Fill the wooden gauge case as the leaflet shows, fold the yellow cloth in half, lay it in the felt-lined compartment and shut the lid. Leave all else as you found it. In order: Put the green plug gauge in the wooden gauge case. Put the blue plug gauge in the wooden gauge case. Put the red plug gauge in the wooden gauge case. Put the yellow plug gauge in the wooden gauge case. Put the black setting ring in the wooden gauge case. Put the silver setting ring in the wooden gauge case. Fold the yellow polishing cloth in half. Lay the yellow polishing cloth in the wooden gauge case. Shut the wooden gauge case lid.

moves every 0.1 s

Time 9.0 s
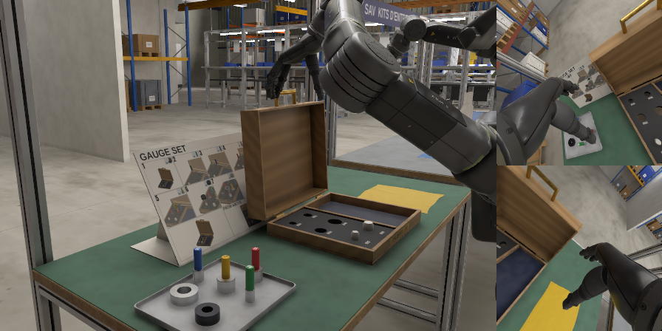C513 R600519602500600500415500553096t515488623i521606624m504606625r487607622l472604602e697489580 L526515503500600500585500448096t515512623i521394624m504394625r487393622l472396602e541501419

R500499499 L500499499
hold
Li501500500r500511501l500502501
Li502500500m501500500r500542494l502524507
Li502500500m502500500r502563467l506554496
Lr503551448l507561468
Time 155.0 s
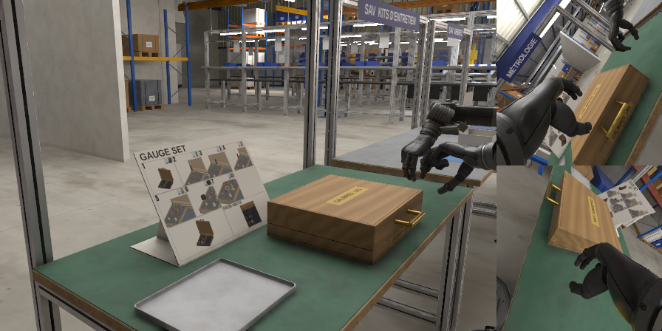C513 R638588593499600500413499452034t515522624i523571625m506572625r490540566l479539560e693546677 L614567507451578539522554419060t515491624i523416625m506416625r490460566l479461559e711552439

done
